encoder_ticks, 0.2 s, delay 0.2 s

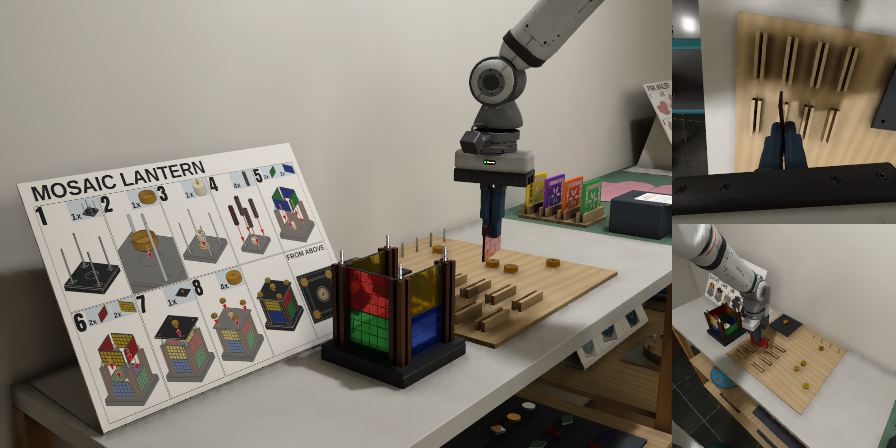R joints -7 26 112 0 41 92, 545 60 132, 1 0 -100, 100 8 1, 3. Torso joints 544. Camera 119 1107 423, 55 -80 -24, -83 -56 -2
1968,2348,3320,2046,2517,3099,3,544

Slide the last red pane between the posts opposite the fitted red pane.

1855,2344,3222,2045,2621,2780,0,544
